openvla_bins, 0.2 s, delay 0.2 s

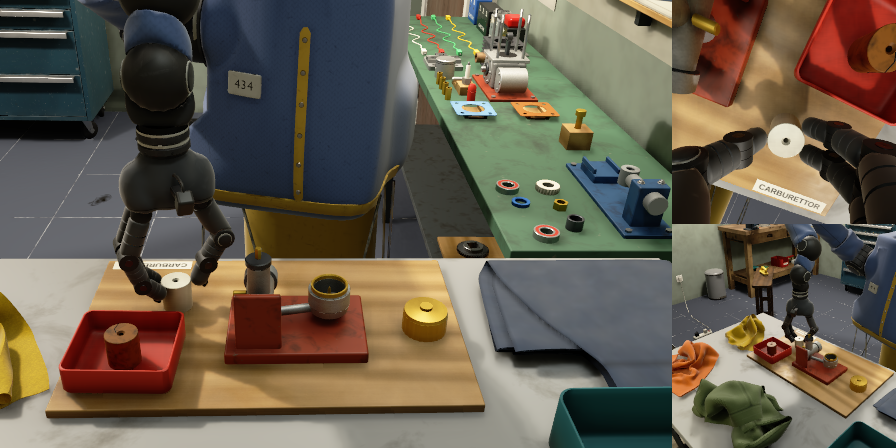R -204 67 894, -3 87 49, -92 17 -35, 34, tips 0 -29 176, 15 27 178, -15 27 178. Camera 563, 3 -87 -49

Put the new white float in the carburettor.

128 123 125 128 128 128 24 128 131 127 128 126 127 128 126 127
